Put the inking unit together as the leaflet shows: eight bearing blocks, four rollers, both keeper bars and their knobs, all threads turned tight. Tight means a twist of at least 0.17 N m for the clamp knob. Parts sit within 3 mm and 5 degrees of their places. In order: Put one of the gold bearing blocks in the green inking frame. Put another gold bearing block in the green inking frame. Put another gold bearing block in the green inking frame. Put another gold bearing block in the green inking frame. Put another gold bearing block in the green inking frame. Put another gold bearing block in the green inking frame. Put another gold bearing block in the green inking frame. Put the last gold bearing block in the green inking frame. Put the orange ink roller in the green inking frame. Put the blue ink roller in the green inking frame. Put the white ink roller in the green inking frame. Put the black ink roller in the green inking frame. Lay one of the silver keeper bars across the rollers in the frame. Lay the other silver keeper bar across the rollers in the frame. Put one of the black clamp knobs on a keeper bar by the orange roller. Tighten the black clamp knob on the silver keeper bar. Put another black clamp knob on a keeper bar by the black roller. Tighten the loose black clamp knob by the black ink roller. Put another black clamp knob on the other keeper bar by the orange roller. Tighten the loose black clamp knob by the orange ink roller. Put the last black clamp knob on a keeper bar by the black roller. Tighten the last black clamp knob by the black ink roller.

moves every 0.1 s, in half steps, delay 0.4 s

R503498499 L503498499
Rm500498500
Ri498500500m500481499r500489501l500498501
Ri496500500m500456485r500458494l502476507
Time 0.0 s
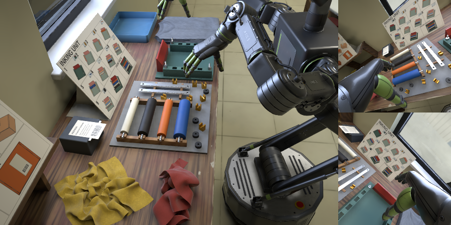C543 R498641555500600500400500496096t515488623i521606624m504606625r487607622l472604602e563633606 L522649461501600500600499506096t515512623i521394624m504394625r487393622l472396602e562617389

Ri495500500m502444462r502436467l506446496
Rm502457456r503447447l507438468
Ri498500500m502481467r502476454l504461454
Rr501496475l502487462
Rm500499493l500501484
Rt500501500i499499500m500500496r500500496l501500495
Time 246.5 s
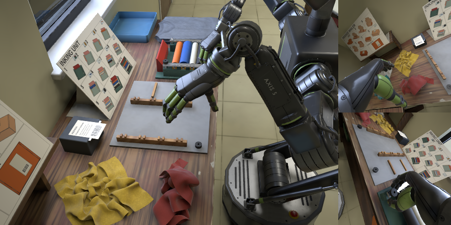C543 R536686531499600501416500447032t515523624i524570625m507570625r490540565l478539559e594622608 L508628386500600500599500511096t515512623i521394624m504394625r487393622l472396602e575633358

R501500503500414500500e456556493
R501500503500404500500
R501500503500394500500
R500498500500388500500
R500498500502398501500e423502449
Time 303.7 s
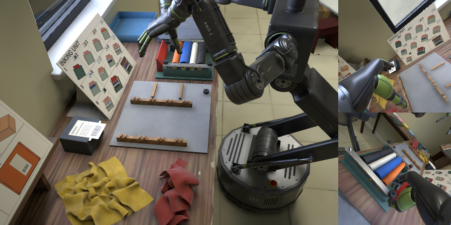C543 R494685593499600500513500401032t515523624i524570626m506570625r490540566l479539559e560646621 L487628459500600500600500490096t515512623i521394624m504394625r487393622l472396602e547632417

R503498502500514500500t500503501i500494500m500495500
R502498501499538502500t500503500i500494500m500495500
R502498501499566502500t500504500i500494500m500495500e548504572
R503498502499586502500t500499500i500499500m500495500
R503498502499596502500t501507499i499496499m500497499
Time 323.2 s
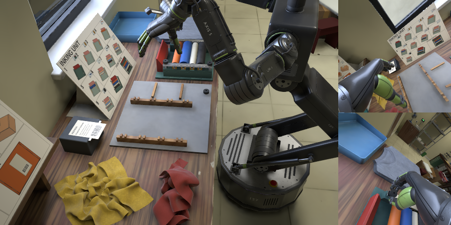C543 R493686593498600501522500598016t514530624i524561625m506563625r490543556l478542550e555632604 L487628459500600500600500490096t515512623i521394624m504394625r487393622l472396602e547632417

R503496499500456500500t500498500i500502500m500502500
R503498499500422500500t500496500i500504500m500504500
R503498499500404500500t500494500i500506500m500506500r500499502l500499501
R503498499501398498500i500507500m500506500r500498504l500499503e544478576
R503498502501398498500t500497500i500504500r500497505l501498506
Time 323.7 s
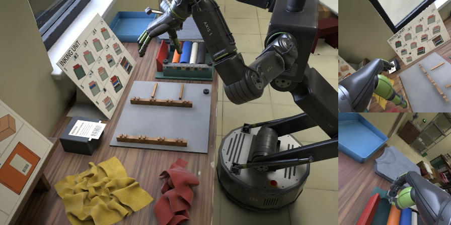C543 R493686593499600501518500598017t515530624i524562625m506563625r490543556l478542550e555631605 L487628459500600500600500490096t515512623i521394624m504394625r487393622l472396602e547632417

R503498502500396500500m501501500r500499506l501499504
R503498502498396499500e554508578
R503498502500398500500r500500504l501498503
R503498502500402500500r500500502
R503500502498408499500r500500502l500499503e538518543
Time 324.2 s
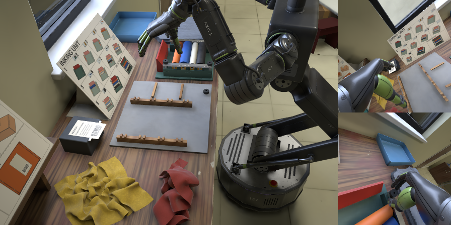C543 R493686592500600501431499572031t515524624i524570625m506571626r490540560l478540555e568627628 L487628459500600500600500490096t515512623i521394624m504394625r487393622l472396602e547633417

R502500504498412499500
R501496503499418502500r500500501
R501498503497420501500
R501498503500420500500e488554500
R501498503500420500500e471574486
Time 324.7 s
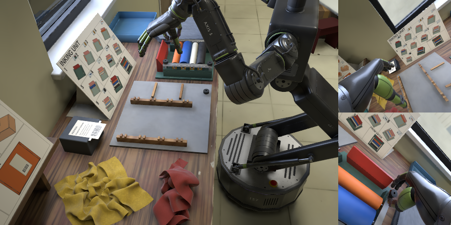C543 R494686592500600502400500497031t515524624i524570625m507570626r490540565l479538558e578630641 L487628459500600500600500490096t515512623i521394624m504394625r487393622l472396602e547633417

R501498503500414500500
R502502504501408498500
R503500502502404501500
R504498500502406501500
R502498501500416500500
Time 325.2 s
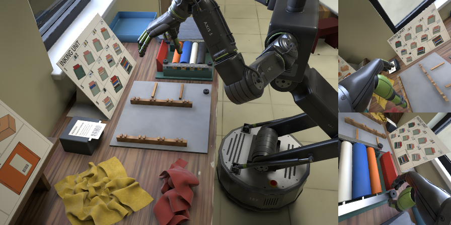C543 R493685592499600501429500430031t515524624i524570625m507570626r490540566l478539559e577643642 L487628459500600500600500490096t515512623i521394624m504394625r487393622l472396602e547633417

R502498501500448500500
hold
hold
R502498504503500499500
hold
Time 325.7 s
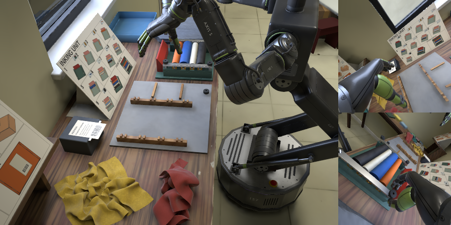C543 R493686593499600500504500400031t515524624i524570625m507570626r490540566l478539559e562648624 L487628459500600500600500490096t515512623i521394624m504394625r487393622l472396602e547633417

R503498499
hold
hold
R503498502500502500500t500505500i500495500m500494500
R502498501500504500500
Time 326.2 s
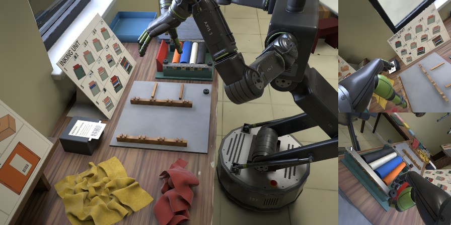C543 R493686593499600501513501401031t515524624i524570625m507570626r490540566l478539559e560647621 L487628459500600500600500490096t515512623i521394624m504394625r487393622l472396602e547633417

R502498501499506502500i500495500m500494500
R503498502499514502500t500504500i500495500m500494500e511496520 Le500500500
R503498502500538500500t500499500i500495500m500494500
R503498502500566500500i500495500m500499500
R503498502499586502500t501501500i499499500m499498499
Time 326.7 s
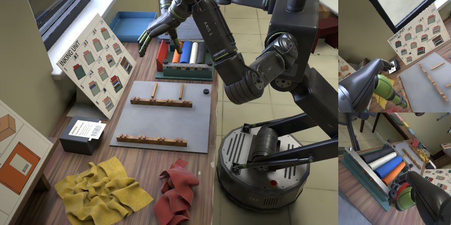C543 R493686593499600501511501401023t515527624i524566625m507565626r490540566l478539559e561647622 L487628459500600500600500490096t515512623i521394624m504394625r487393622l472396602e547633417

R503498502499596502500t501509499i499497499m499495498r500500499e565490572
R502498501499596502500t501515496i498494497m499491496r500500497l501501498
R502498501499590502500t502518495i498492497m500489496
R502496501498586503500m500489495r500500497l501501497
R502496501498584503500i499492498m500488495r500500497
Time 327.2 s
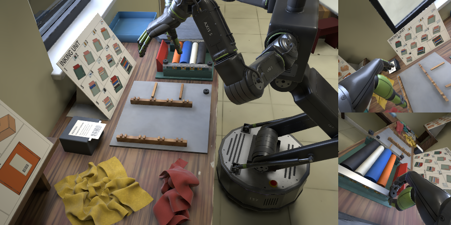C543 R493686593499600502468501405020t515526624i524561626m507563626r490540566l478539559e570648635 L487628459500600500600500490096t515512623i521394624m504394625r487393622l472396602e547633417

R502496501497582501500t501516495m499488495l500500498
R502496501497584501500r500500497l500500498
R502498501499590502500
R502498501500596500500r500500497l500501498
R502496501498602499500
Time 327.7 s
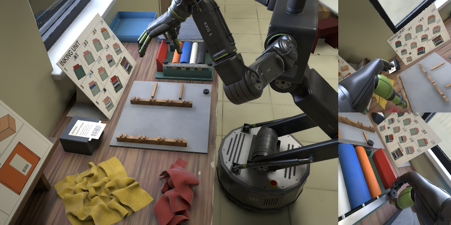C543 R493686593499600501406499467016t515530624i524560625m507563626r490541562l479540556e579638643 L487628459500600500600500490096t515512623i521394624m504394625r487393622l472396602e546633418

R502496501497606501500r500501498l500501498
R503496502500606500500
R504498500500606500500
R504498500500606500500t500514496i498494498m500489496r499501499l500501499e444506412
R504498500498606499500t500515495i498493497e451492405
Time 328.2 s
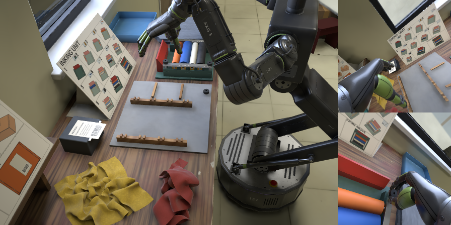C543 R493686593499600500414499551016t515530624i524560625m506563626r490541558l479541553e569633632 L487628459500600500600500490096t515512623i521394624m504394625r487393622l472396602e546633418

R503496499498606499500t500516495m499488495l500501499
R505496499500582500500i499492497r500501499
R505496499500540500500
hold
hold
